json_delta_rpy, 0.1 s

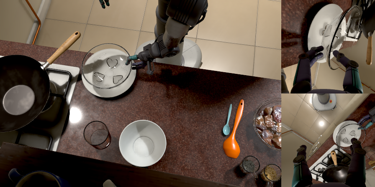R 323 41 263, 0 0 -100, 0 100 0, 83, tips 0 -50 96, 8 49 97, -8 49 97. L 332 215 71, 64 -39 -67, 56 -36 75, 18, tips 0 15 96, 8 -14 97, -8 -14 97. Camera 531 677 1034, -16 -34 -93, -83 56 -6

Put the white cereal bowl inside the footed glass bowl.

{"left": {"position": {"x": -1.8, "y": 5.6, "z": 10.8}, "rotation": {"roll": 0.0, "pitch": 0.0, "yaw": 0.5}, "grip": 0.26, "thumb": {"thumb_x": 0.0, "thumb_y": 1.7, "thumb_z": 0.1}, "index": {"index_x": 0.0, "index_y": -0.9, "index_z": 0.0}, "middle": {"middle_x": 0.0, "middle_y": -0.9, "middle_z": 0.0}}}
